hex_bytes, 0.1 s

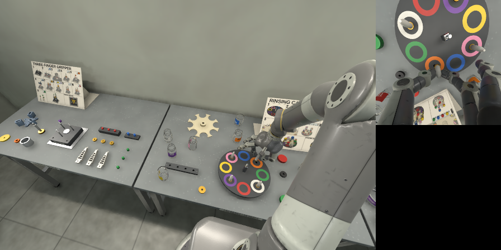R 367 739 446, -5 100 4, -72 -6 70, 7, tips 0 -17 175, 30 95 176, 0 14 177, -30 95 176. Base. Camera 855, 0 75 67, 100 0 0

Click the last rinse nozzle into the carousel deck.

7E87E28358017FF811FFF800800800800800800800800800800800800800800800
